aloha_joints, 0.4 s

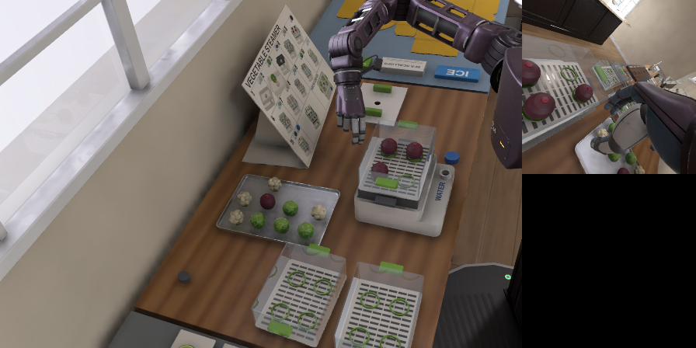R joints 107 50 -99 110 125 -54 -43, 435 -59 187, 7 9 -99, -6 99 8, 46, tips 13 10 104, 20 68 105, 5 68 105, -8 34 55, -18 32 50. Torso joints 631. Base. Camera 539 998 1057, 9 -73 -67, -99 -1 -13
[1.863, 0.866, -1.728, 1.920, 2.179, -0.943, -0.751, 0.56, 0.013, 0.010, 0.104, 0.020, 0.068, 0.105, 0.005, 0.068, 0.105, -0.008, 0.034, 0.055, -0.018, 0.032, 0.050, 0.631, 0.000, 0.000, 0.000]

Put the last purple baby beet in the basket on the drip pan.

[1.770, 0.731, -1.806, 1.630, 2.136, -0.714, -0.557, 0.57, 0.013, 0.010, 0.104, 0.020, 0.068, 0.105, 0.005, 0.068, 0.105, -0.009, 0.033, 0.055, -0.018, 0.032, 0.050, 0.630, 0.000, 0.000, 0.000]
